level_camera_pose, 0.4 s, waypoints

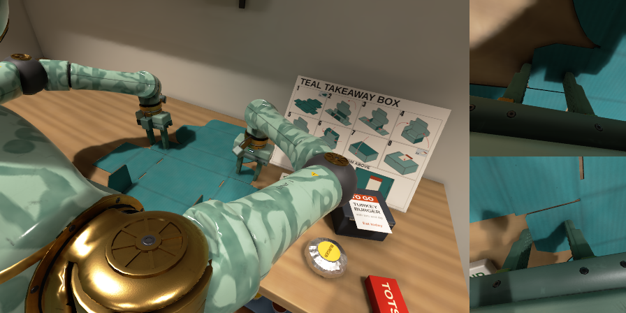R 72 508 593, -9 99 4, -91 -10 41, 48. L -236 508 732, 8 100 -4, 91 -9 -41, 48. Base. Camera 523, 4 60 80, 100 -6 0
R518627398491599504409490541048 L441627433508600496591491459048 B500500500

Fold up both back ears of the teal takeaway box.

R515622400489599505409487540045 L444622432511599495591488460045
